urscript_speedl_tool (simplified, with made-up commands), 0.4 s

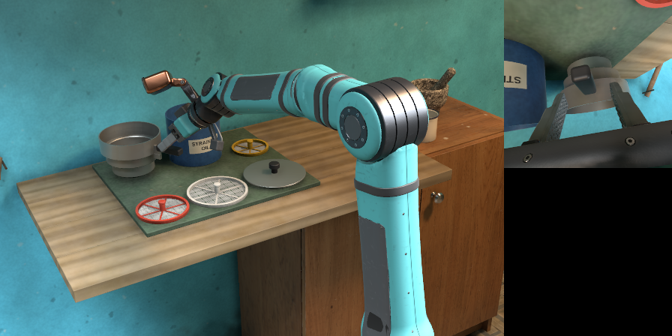R -228 699 1578, -63 67 39, -52 0 -85, 57. Base. Camera 827, -2 44 90, 100 4 0

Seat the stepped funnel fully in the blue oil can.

speedl(in_tool([0.001, -0.002, 0.076, 0.00, 0.01, 0.00]), a=5)
rq_move(124)
set_base([0.000, 0.000, 0.000])
